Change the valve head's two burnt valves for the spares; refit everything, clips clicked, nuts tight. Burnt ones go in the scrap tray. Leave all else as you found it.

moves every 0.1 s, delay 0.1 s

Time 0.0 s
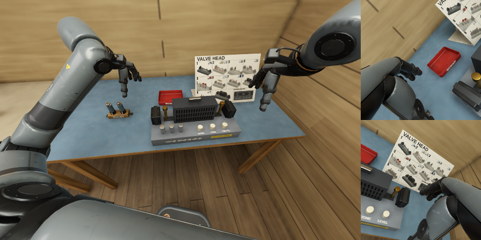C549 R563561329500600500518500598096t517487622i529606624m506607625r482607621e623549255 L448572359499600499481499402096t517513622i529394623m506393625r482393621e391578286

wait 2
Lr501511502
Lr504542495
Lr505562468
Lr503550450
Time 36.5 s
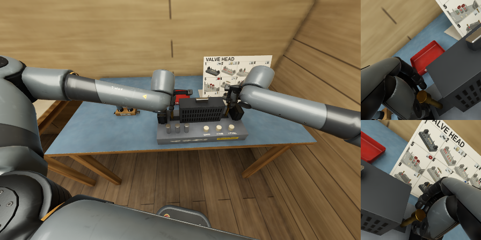C549 R562602365499600499523501597022t516528623i525567624m506568624r487541558e616551269 L488603361499600499493499400026t515476623i525433624m506434623r487460562e405535307

R500499500500551499500t501501501i500498500r500499509e472505533 L499500500501550499500t502497500i500503500m500501501r500500504
R500499499500537499500t501502501i500499500 L500499501500536499500t501495500i500504500m500504500
R501499499500521499500t501503501i500501500 L501498501500521499500t501495500i500504500m500504500
R501500498500509499500t501507498i500496499m500495498r500501501 Lt500497499i500501499m500501499
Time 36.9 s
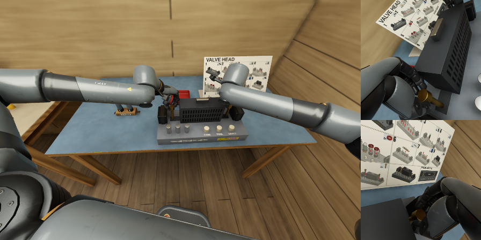C549 R562602365499600500578501563022t517530624i525568625m506568625r487540566e606554281 L488603361500600500434500425021t517473624i525435625m506436624r487460567e397533298

R501500499500498499500t502519493i499489497m500489496r500500498 L500499499500497500500t502482494i499507497m500506497r500500498
R500500500499477499500t504530486i499482494m500484493r500500497 L500500500499477500500t503469488i499514495m500512494r500500497
R501500500499459500500r500500497 L500500500500459500500t504466485i499517494m500513494r500500497
R501499500500449500500t502521491i499487496m500489495r500500497e527490469 L501499500500448499500t505466485i498519494m500512495r500500497
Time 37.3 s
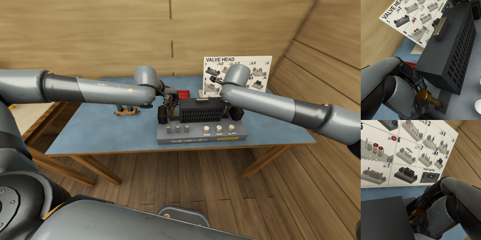C549 R562602365500600499563500577015t517534622i525566624m506565624r487540564e608554280 L488603361499600499450499413015t516470623i525436624m506439622r487460564e397533299

R501500500500445500500t503524490i499485496m500487495r500500497 L501499501500444499500r500500497
R500500501500446500500t503527487i499483495m500485494r500500497 L501499501500445500500t506468487i499517494r500500497
R500500501500448501500t504529487r500500497e511486483 L501500501500448500500t507472489i499514495m500510496r500500497e540503528
R499500501500451501500t504528487i499484495m500486494r500501497 L501500501500451500500t506478493i499511497m500507498r500500497
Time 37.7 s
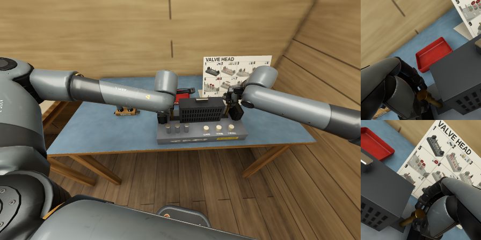C549 R562602365500600500480500598015t516533622i525565624m506565624r487540560e618548266 L488603361500600500535500406015t514470623i525437624m506439623r487460560e410537311

R499500501499455500500t504526488i499486495m500487494 L501500502500454500500t506484495i499508497m500504498
R498500501499459500500t504524490i499487496m500488495r500501498 L501500502500458500500t505489497i500505498m500501499r500499498
R497500501500474501500t504523491i499488496m500489496r500501499 L501500501500474500500t505492498i500504499m500499500
Rm500490496r500501499 L500500501500490500500t505491498i500505499m500501500r500499499
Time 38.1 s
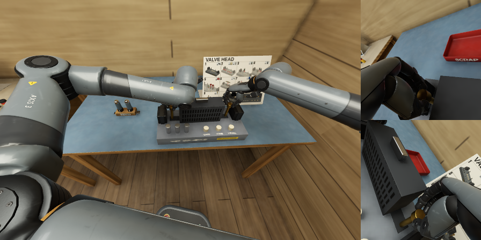C549 R562602365500600500432500573015t517532622i525565624m506564623r487542557e617547268 L488603361500600500579500439017t515470623i525436624m506438623r487459557e423540318

Rt504523491i499489496m500491496r500501499 Lt505485496i499509498m500505499r500498500
Rt503522492i499490497 Lt505478493i499513496m500509497
R497500500500499499500t502516495i499493498m500494498 L500500502500499500500t503483495i499510497m500506498r500499500e504496501
R497500500500494500500t501506498i500498499m500498499 L500500502500494500500t501494498i500503499m500501499r500501500e509492502
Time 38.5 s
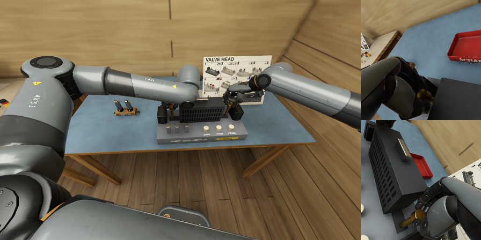C549 R562602365500600500431500572016t517532623i525565624m506564624r486543556e617547268 L488603361500600500580500441016t516470623i525436624m506439623r486457557e423539318

R497500500499489500500t500500499i500501500m500501500r500500501 L500500502500489500500t500501500i500499500m500499500e511488502
R497500500499492500500t500499500 L500500501500492500500t501501500i500498500m500498500
R498500500500500499500i500502500m500502500 L500500501500500500500t501502500i500497500m500497500
R499500500500518499500t501500500i500502500m500502500 L499500501500517500500t501502500i500497500m500497500
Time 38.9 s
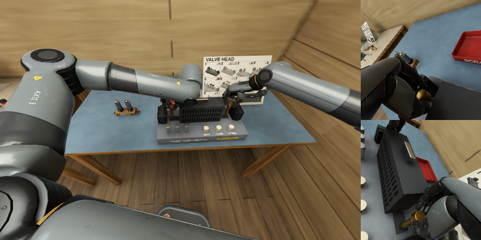C549 R562602365499600500424500565021t516528623i525565624m506565624r486543557e616548269 L488603361500600500586500448020t516472623i525434624m506437623r487458557e426536318

R500500499499534499500i500501500 L499500501500533500500i500498500
R499500499500542500500t501502499i500499500m500501500e506505491 L499500500500542500500
R498500499501546500500m500499500 L498500499501545500500
R500501500501548500500t500501500m500499500 L499500500501547500500
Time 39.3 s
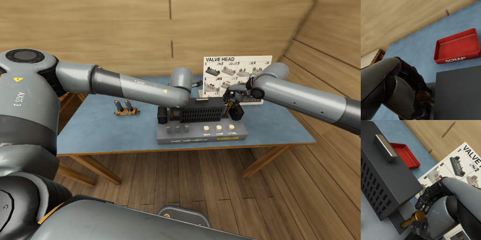C549 R562602365500600499464501593021t517529622i525566624m506567624r486543557e618547266 L488603361499600500551500414025t516474623i525432624m506434623r487458557e418535315

R500500500501552500500e491519513 L499500500500551500500
R500500500501555500500 L499500500500555500500
R500500500500556499500 L499500500500555500500
R500500500500554499500t500499501i500503501m500501500r500498510e472502534 L499500500500553499500t500498500i500502500m500500501r500501509
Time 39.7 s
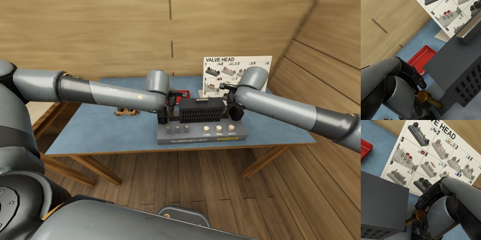C549 R562602365498600500547501588021t517529623i525566624m506568624r486543557e612556275 L488604361498600500468499405025t516474623i525432624m506434623r487458557e399534302

R501499499500541499500i500501500m500499500 L500499501500539499500t500495500i500504500m500503501
R502499498500524498500t501511497i500495499m500493498r500499505 L501498501501523499500i500504500r500501507
R502499498500511498500t503525491i499487496m500487495r500500498 L501498500501511499500t501497500i500501500m500500499e500494498
R501499499500502499500t504533485i499482494m500483493 L500499500500501499500t502484495i500506498m500505497r500500499
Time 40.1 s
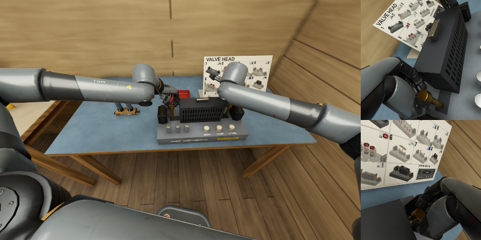C549 R562602365499600500579500562016t517533622i525567624m506566624r487541565e605555282 L488603361499600501432500426021t517473624i525435625m506437624r487460566e397532298

R500499500500482500500t504530486i499482494r500500497 L499499499499481500500t503471489i499512496m500510495r500500497
R501499500500461500500t504530486i498481494m500484493r500500497e523492477 L500500499499461500500t504466486i499515495m500512495
R501499500500449500500 L502499500500449499500i499517494m500512496r500500497e515512518
R501500500500446500500r500500497 L502499501500445499500t505469487r500500497
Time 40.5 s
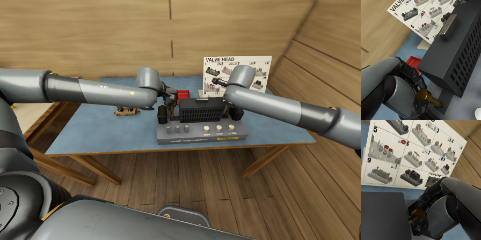C549 R562602365500600500551501586015t517534622i525566624m506565624r487541561e610554277 L488603361499600499464499407015t515469623i525436624m506439622r487460564e398533300

R500500501500446500500t504528487i499482494m500485494 L502500501500445499500t506472489i499515495m500510496r500500497
R500500501500448500500t504527488i499483495r500501497e512487481 L502500501500448500500t505475491i499511497m500508497r500500497e538503528
R499500501500451501500t504526489i499484495m500486494 L502500501500451500500t505482494i499508498m500504498r500500497
R499500501500454501500t504525490i499485496m500487495 L501500502500454500500t505486496i500506498m500503499r500499497
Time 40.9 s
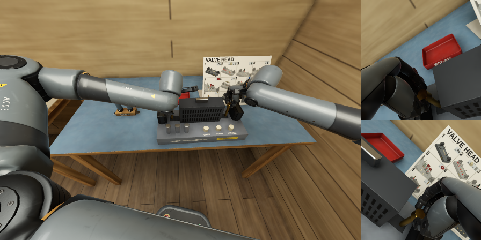C549 R562602365501600499476501597015t516534622i525566624m506565624r487541558e618550267 L488603361500600500540500408015t515470623i525436624m506440623r487460560e410537311

R498500501500457500500t504521492i499488496m500489496r500501499 L501500502499456500500t504490498i500504499m500502500e535505517
R497500501500466500500t502509498i500495499m500496499 L501500502499465500500t502495499i500502500m500501500r500500501e529500512
R497500500500477500500t500501500i500501500m500501500r500500501 L501500501500478500500t500499500i500499500m500500499e520491506
R496500500499488500500t500500499i500502500m500502500r500499501 L500500501500489500500t500501500m500499500
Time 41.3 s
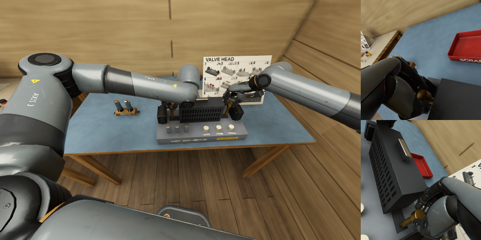C549 R562601365500600500428500570017t516531623i525565624m506565624r486542557e617549268 L488603361500600500583500444017t515471623i525436625m506439623r487459558e423538318

R497501500499497500500t500500499i500503500m500503500 L500500501500497500500i500498500m500499500
R499501501499514500500t500500499i500503500 L500500501500513500500t501502500i500498500m500498500
R500501500499532499500t501502499i500502500 L500500501500531500500t501503500i500497500m500497500
R499500499500542499500i500499500m500499500 L499500500500541500500i500499500m500497500
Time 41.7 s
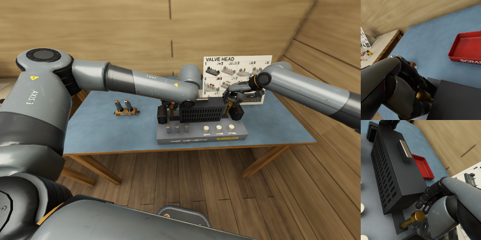C549 R562601365500600499434500575024t515528623i525569624m506568624r487541558e617549268 L488603361500600500578500437022t515474624i525433625m506436623r487459559e425536317

R499500499501545500500t501503500 L498500499500544500500
R499500500501546500500 L499501499500545500500r500501503
R500501500501549500500t501502500 L500501500500549500500t501500500m500499501r500500505
R500501500500554499500t501502499 L500501500500554500500i500499500m500498501r500500506
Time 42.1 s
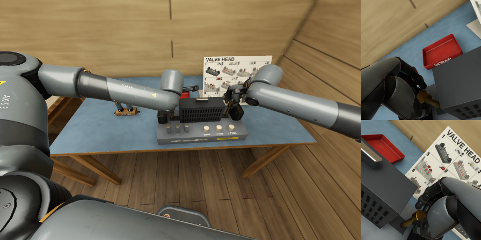C549 R562601365499600499493501600021t516530623i525567624m506567624r487541558e618548266 L489603361500600500523500403026t515475624i525433625m506434623r487460561e411535311

R500500500500556499500 L499500500500555500500e468494472
R500498500501556499500t500499500i500501500m500500499r500499502 L498499500500554500500t501499500i500501500r500500503
R500499500501545498500t500497501m500499500r500499509e474505529 L499499500501544499500t501494500i500505500m500504500
R500499500501529498500t502511498i499492499m500492498r500499507 L500498501501528499500
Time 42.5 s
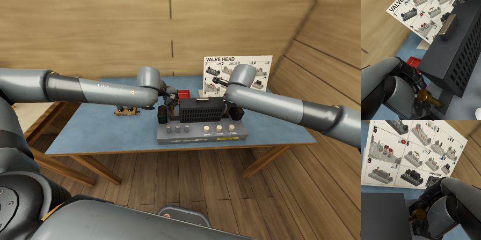C549 R562602365498600499565502576021t517531622i525569625m506569624r487541559e610553277 L488603361499600500448499415026t516475624i525433625m506432624r487460566e398533300

R502499499501516499500t503525491i499485496m500485495r500501502 L501498501500514499500m500504500
Rt504532486i499482494m500482492r500500497 L501499500t501486496i500506498m500504498r500500499
R501499499500489499500r500500497 L500500499499487500500t503472490i499512496m500510496r500500497
R501499499500467499500t504531485i498481493m500482492r500500497 L500500499499466500500t503470488i499513495m500510495
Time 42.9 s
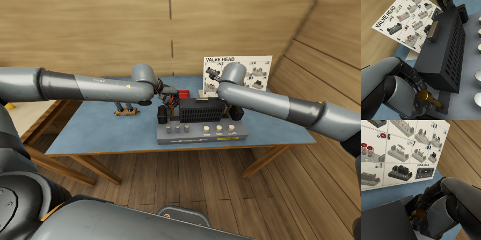C549 R562602365499600500574501567015t517534622i525566624m506566624r487540562e607553281 L488603361499600500438499422016t516470623i525436624m506439623r487460565e397532298

R502499499500452499500t504530486r500500497e527492470 L501499500500452500500t503475490m500506497r500500497
R502499499500446500500t504529487i499482494m500483493 L501499501501445499500t504476491i499514496m500507497r500500497
R501499500500446500500t504527488i499483494m500484493r500501497 L501499501501445499500t504478492i499513496r500500497
R501500501500448500500t503525489i499485495m500485494e514489479 L501499501500447500500t505479493i499511497m500506498r500500497
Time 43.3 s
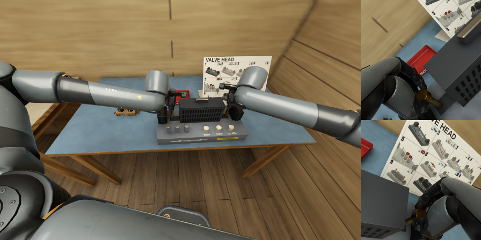C549 R562602365500600499509501600015t517534622i525565624m506566624r487541559e616551269 L488603361500600500508500400015t515470623i525436624m506439623r487460561e405536307

R501500501501450500500t503523490m500486494 L501500502500449500500t505482495i499510498m500504499r500500497
R500500501501453500500t503522491i499487496m500487495r500501499 L501500502500452500500t505484496i499508498m500503499
R501500501500456500500t503521492e497494505 L501500501500455500500t505486496i499507498m500502499r500499498e538505518
R501500502500466500500r500501499 L501500501500466500500t504490497i500505498m500500501
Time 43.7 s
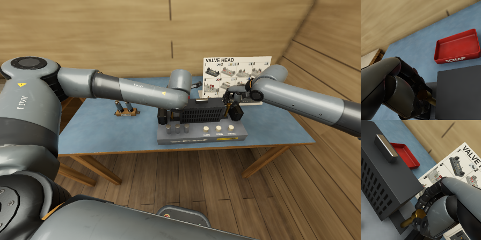C549 R562603365500600500449500586015t517534622i525566624m506566624r487542557e618548266 L488604361500600500565500424016t515471624i525437625m506439623r487460559e416539315

R500499501500483501500 L501500501500483501500t504493499i500504499m500499501r500499499
Lr500499499
L500500501500499500500t504489498i499506499m500502499r500499499
Lt504490497m500502499r500499499
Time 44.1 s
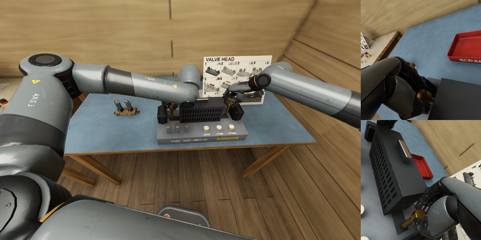C549 R562601365500600500431500572015t517534622i525566624m506566624r486543556e617547268 L488603361500600500580501440017t516471624i525436625m506438624r487458557e424539318

R500500501500497500500t501511497i500494499m500494498 L500500502500496500500t502495499i500503499m500501500
R499500501500491500500t500501500i500500501m500499500 L500500502500491500500t500501500i500500499m500499500r500501501e509492502
R499501501500490500500t500499500i500501500m500501500 L500500501500490500500t500501500i500499500r500501501
Rt500499499i500501499m500501499 Lt500501500i500498500m500498500e506494501
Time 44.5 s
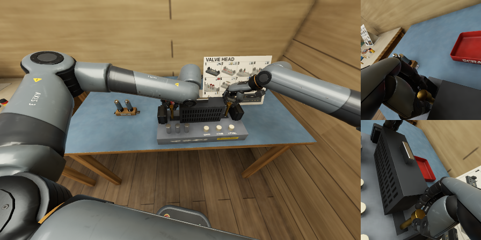C549 R562601365500600500425500567018t517532623i525567625m506567625r486543556e617547269 L488603361500600500585500447019t515473624i525436625m506438624r487458557e425538318

R501501500500508500500t500499499i500502499m500502499 L500500501500508500500t500502500i500497500m500497500
R501500499500527500500t500499500 L500500501500526500500t500502500i500497500m500497500
R500499499500540499500i500502500 L499500500500539500500t500503500i500497500m500497500
R498499499500544500500i500499500e504507494 L498500498500544500500
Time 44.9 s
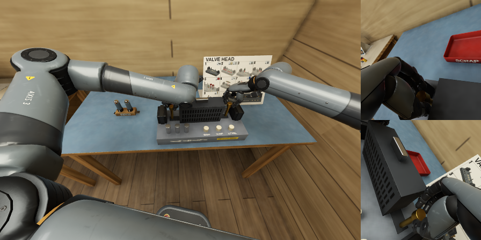C549 R562602365500600499443501582022t516530622i525569624m506569624r486543556e617546267 L488603361500600500571500430025t515475624i525432625m506434624r487458557e423536317

R498500499501546500500m500499500 L499500499500547500500t501501500r500501503
R499501500501550500500t500498500r500499502 L500500500500550500500t501499500m500499501r500501505
R500500501501554500500t500497500r500498504e487519519 L500500501500553500500r500501506e460496472
R499500500501555500500r500499505 L499500500500555500500t501499500i500501500r500500506
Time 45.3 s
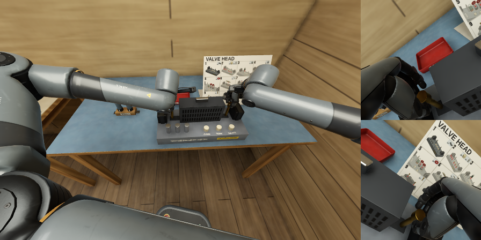C549 R562601365499600499509501600022t516529622i525568624m506568624r487542557e617549268 L488602361499600499508500400027t516476624i526431625m506432624r487460561e408534309

R500500500500555499500t500498501r500499506e474510532 L499500499500555500500r500500504
R500500500500548499500t500502501i500497500m500496500r500499507e473502531 L499499500501547499500t501494500i500505500m500505500r500500503
R500499500500532499500 L500498501501531498500t500494500r500500501
R500500499500517499500t500504500i500496500m500496500 L501499501500517499500t500496499i500502499m500502499
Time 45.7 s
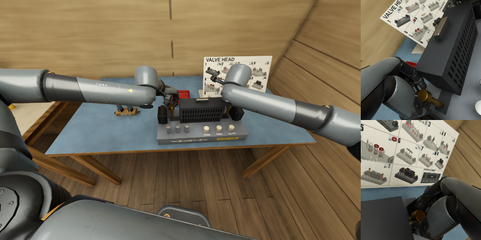C549 R562602365499600500575501566021t516528623i525565624m506566624r487540566e607555281 L488603361500600500437500422020t517472624i525434625m506436625r487460567e397532298

Rt501507498m500497499r500501500 L501499500t501487496i500506498m500505497r500500498
R501500500500492499500t503521493i499491497m500491496r500500497 L500500500500492500500t502479493i499509497m500508496r500500497
R501500501500471499500t504533486i499485494m500485493 L500500500500471500500t503473490i499512496m500510496r500500497
R501500500499455500500t504531487r500500497e526491472 L501499500500454499500t504470488i499515495m500510496r500500497
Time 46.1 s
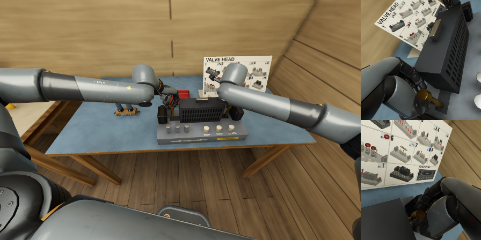C549 R562602365500600500566500575015t517532623i525564624m506564624r487540564e609555279 L488603361499600500447499415015t517469623i525435624m506439623r487460564e397533299

R502500500499446500500i499484494m500484493r500500497 L502500500500446499500r500500497
R502500499500444501500t504529488i499485495r500500497 L502500500500444500500t504473489r500500497
R501500500500447501500t503527489i499486496m500485494r500500497e517489475 L501500500500446500500t503475490r500500497
R500499501500450501500t503524491i499488496m500487495r500500497e509484485 L501500500500449500500t503479492i499513496m500509497e539505526
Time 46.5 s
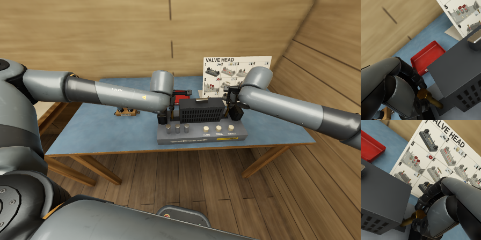C549 R562602365500600499503501600015t517532623i525563624m506564624r487540561e616552270 L488604361500600499514499401015t517468623i525435624m506439623r487460561e404536307

R500499500500452501500t503522492i499489496m500488495 L500500500500452500500t503481494i499511497m500507497r500499497
R501500500500455501500t502519494i499490497m500489496r500501498 L501500500500454500500t503483495
R500499501501463501500t502516494i499491497m500490496r500501498 L501500499500462501500t503485495i499511497m500506498
R499499501501479501500t502516495i499492498m500491497 L501500499500479501500t502486495i499510497m500505498r500499499e517500507
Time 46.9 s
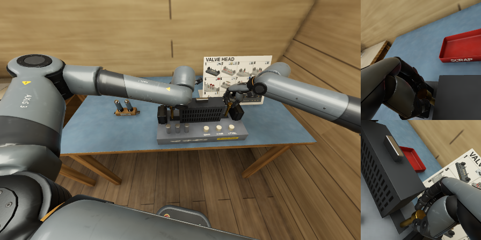C549 R562602365501600500435500576016t516532623i525564624m506565624r487541558e617548267 L488603361500600500577500436016t517469623i525435624m506439623r487459557e422539317

Rr500501499 Lt502486496m500504499
Rt502518494i499491497m500490496 Lt502487497i499509498r500499499
Ri499490497r500501499 Lt502488497
Ri499491497 Li499508498
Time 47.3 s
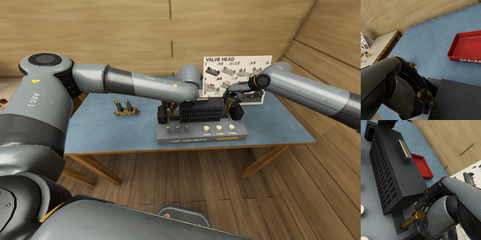C549 R562601365500600500431500572016t516532623i525564624m506565624r487542557e617548268 L488603361500600500580500441016t517470623i525435625m506439623r486458556e424538318

R500498500 L500499500t502489497m500503499
R500497500 L500497500t502491497i499507498m500502499
R500496500 L500496500t502492498i499506498
R500496500 Lm500501499
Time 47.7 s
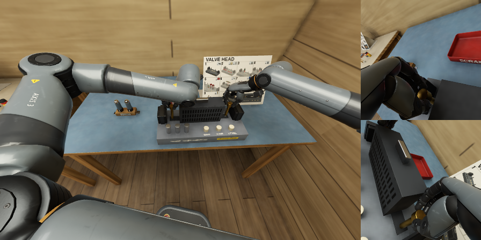C549 R562601365500600500431500572016t516532623i525564624m506565624r486542556e617548268 L488602361500600500580500441016t517470623i525435625m506439623r486457556e424538317

Lt502490497i499507498m500502499
Lt502488497i499508498m500503499
Lt502486496m500504499
Li499509497
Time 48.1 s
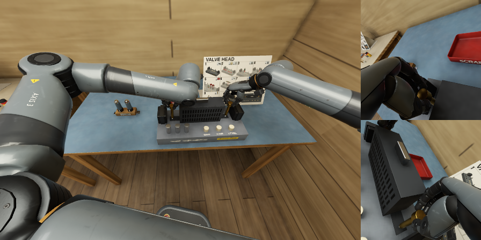C549 R562600365500600500431500572016t516532623i525564624m506565624r486542556e617548268 L488602361500600500580500441016t517470623i525435625m506439623r486457556e424538317

R499498499 L499497500
R499492499 L500492500t501488497e500493499
R500487500 L500487499e500487498
R500485500 L500485499t502486496e499485497
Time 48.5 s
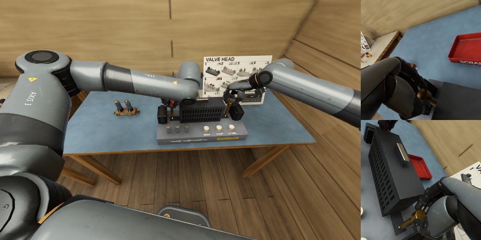C549 R562598365500600500431500573016t516532623i525564624m506565624r486542556e617547267 L488600361500600500580500441016t517470623i525435624m506439623r486457556e424537317

R503481498500501500500 L499483501500502500500t502484495i499509497m500504498e499487497
R509469496500505500500 L498479505500506500500t502483495i499510497m500505498e494488495
R516459493500510500500 L497478509500511500500i499511497e491490494
R523456490500514500500 L496482511500516500500t503482495m500506498e488493493
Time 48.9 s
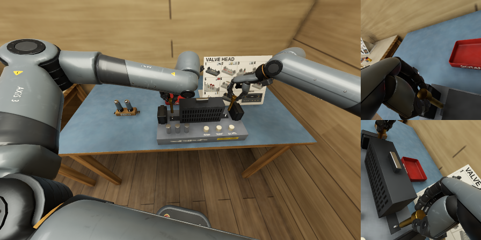C549 R564588364500600500435500576016t516532623i525564624m506565624r486542556e618544266 L488592363500600500577500436016t517469623i525435624m506439623r486457556e423531316

R528460489500516500500 L495486512500518500500t503483495e485495492
R530472489500517501500 L495489514501519500500t503484495i499511497m500505498e484495491
R530491489499518501500 L495489515501519500500t502487496i499509498
R531512489499518500500 L495489515500519500500t502488497i499508498m500504499e484502492
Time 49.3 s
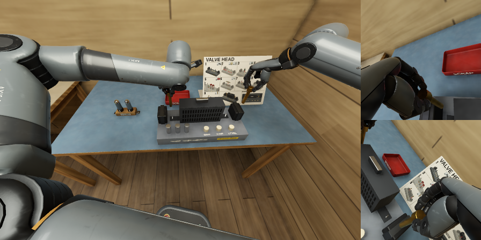C549 R576574360499600500455499589016t516532623i525564624m506565624r486542556e622536257 L486586369499600500557500418016t517469623i525435625m506439623r486457556e417528313

R529529489500517499500 L495490514500519500500t502489497m500503499e484504492
R525540490500514499500 L495493514500519500500t501491498i499507498
R522546491500513500500 L495493514501519499500t501492498i499506498m500502499
R521548493500512500500e504507489 L495496513501519499500t501493498
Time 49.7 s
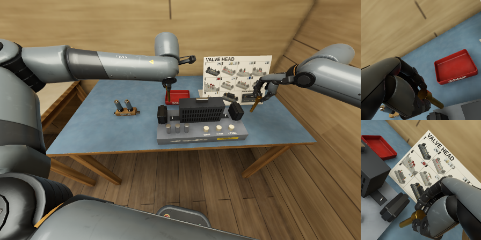C549 R588587355500600500477500597016t516532623i525564624m506565624r486542556e625537248 L484582375499600500531500405016t517470624i525435625m506439624r486457556e411529309

R519548493500511500500 L495499512500519500500m500501499
R515546494500509500500 L496502512500519500500t501492498i499507498
R511540495500506500500 L495508514501519500500t501489497i499508498m500503499
R505521498 L494518517501518500500t502485495i499510497m500505498
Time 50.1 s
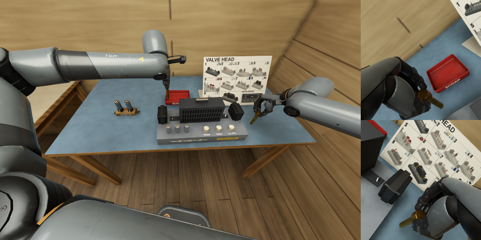C549 R596609352499600499493500600016t516532623i525564624m506565624r486542556e626542244 L482584381499600500499500400017t517470623i525435624m506439623r486457556e405531306

R501505500 L493529518500518500500t502484495
L493540517500519499500i499511497m500506498
R500499500500500499500i499490496m500489495 L495546515500518499500e498517502
L496548512500514500500e503516505
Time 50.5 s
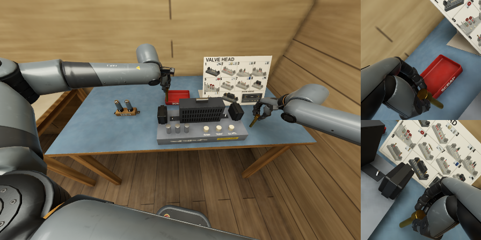C549 R596610352499600500493500600016t516532623i525564624m506565624r486542556e627543244 L479597388500600500475500403016t517469623i525435625m506439623r486457556e404536306

L498540508500510500500
Rt502521493i499489497m500488495 L499522503t502486496m500505498
hold
Lt502487496i499510497m500504498
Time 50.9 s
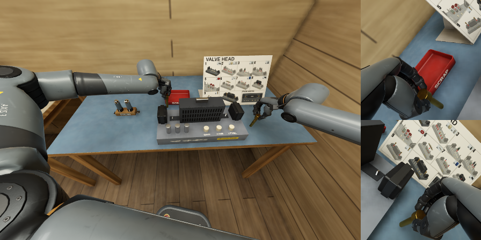C549 R596610352500600500493500600016t516531623i525563624m506564624r486542556e626543244 L479610390499600500464499407016t517470623i525435625m506439623r486457556e405541307

L500500499t502488497
R500503500t503520493i499490496 L500505500500500499500i499509497
R499511500500500498500t502519494i499490497m500489495 L500517500500500498500m500504499
R499517500500500497500 L500523500500500497500
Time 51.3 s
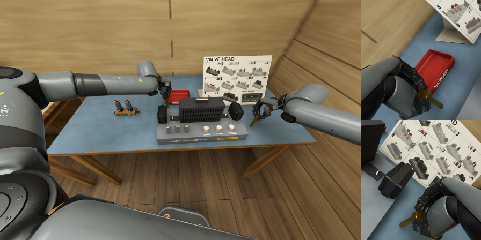C549 R596611353500600500493500600016t516531623i525563624m506564624r486542556e626543244 L479611390501600500464500407016t517470623i525436624m506440623r486457556e404541307

R500515500 L499519500
R500511499t501512497i500494499m500493498 L499511500t501492498i500505499m500502499
R500505499500500500500t500502500i500499500m500499500 L500505499t500499500i500501500m500500499
R500502499t500499500i500501500m500501500 Lt500501500i500499500m500499500
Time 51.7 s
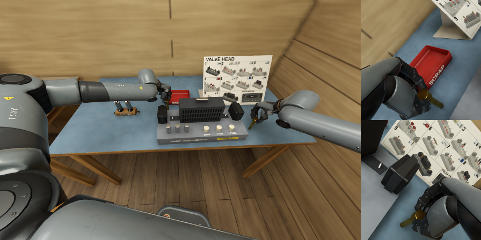C549 R596617352503600500493501600017t516531623i525563625m506564624r486542556e626546245 L479618390503600500464501407017t517470624i525435625m506439623r486457556e404545308

R500501500i500502500m500502500 L500502500t500501500i500499500m500498500
Rt500499499i500502499 Lt500502500i500498500m500498500
Rt500498500i500503500m500502500 Lt500502500i500498500m500497500
R500498500t501494500i500505500m500505500r500499503 L500498500t500506500i501494500m500493501r500501503
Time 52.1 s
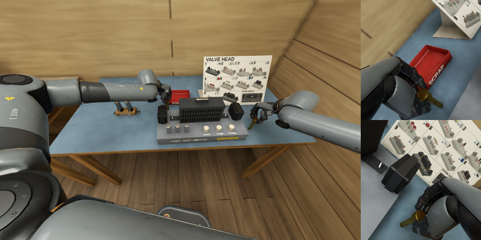C549 R596617352503600499493501600021t516529623i525565624m506567624r486542556e626546245 L479619390503600500464501407021t517473624i525433625m506437623r486457556e405546308

R500494499m500505500r500498506 L500493500t500505500i500496500m500493501r500501505
R500490500i500503500m500502500r500498508 L500488500t500503500i500498500r500501505
R500488500 L500485499r500501506
R499489500r500500504 L500479499m500499500r500501505
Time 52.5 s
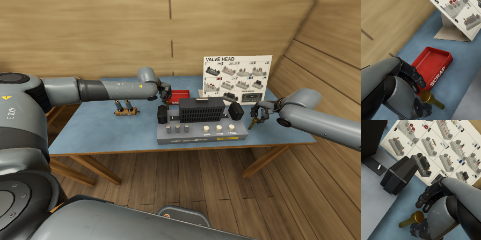C549 R596614352503600500493501600031t517523623i526570624m506571624r487540563e626545245 L479615390503600500464501407032t517478624i526429625m506430624r487459561e404545308

R500494500 L500466499r500501504e497483496
R500498500 L505457497t500499500i500501500e500478497
Rr500500501 L516458491500497500500r500500501
L528467484500494500500m500501500
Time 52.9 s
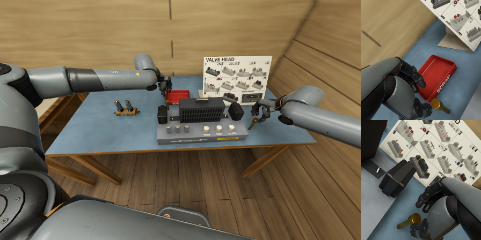C549 R596612352503600499493501600031t517523623i526571624m506571624r487540566e627544245 L482599389503600500465501406031t517477624i526430625m506429624r487460566e404537306

L536475480500491501500
L540482478499489501500
L541486477499488501500
L541488477500489501500e528493515
